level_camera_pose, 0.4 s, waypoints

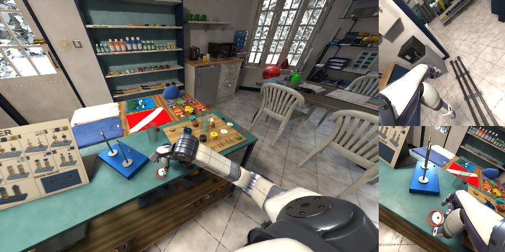R -126 483 344, -25 96 -11, -55 -4 83, 42, tips 15 8 124, 15 85 125, 6 44 74, -10 40 66, -21 39 59. L -668 252 -388, 0 100 0, 82 0 58, 96, tips 15 12 123, 21 -106 124, 4 -106 125, -13 -107 122, -28 -104 102. Base. Head -28 37. Camera 556, 0 60 80, 100 0 0
R469621336475596489445496583042t500500500i500500500m500500500r500500500l500500500 L333563153500600500582500558096t500500500i500500500m500500500r500500500l500500500 B500500500 E500500

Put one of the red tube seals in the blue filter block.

R467623333477597489444496582042r500500501l500500501
